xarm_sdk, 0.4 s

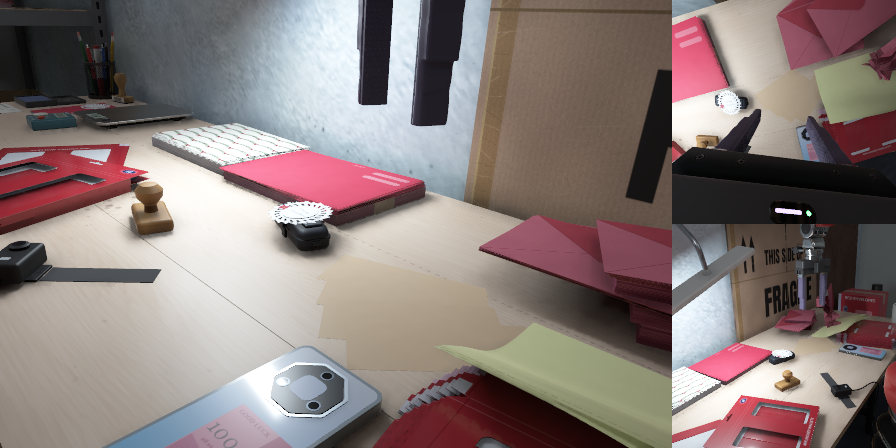R 536 277 179, 0 0 -100, 39 -92 0, 84. Camera 500 -139 239, -2 93 -38, 100 3 3
arm.set_servo_cartesian([535.8, 276.5, 178.8, 179.7, 0.1, 23.0])
arm.set_gripper_position(560)

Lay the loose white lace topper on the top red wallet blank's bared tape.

arm.set_servo_cartesian([511.6, 311.8, 159.6, 180.1, 0.3, 39.8])
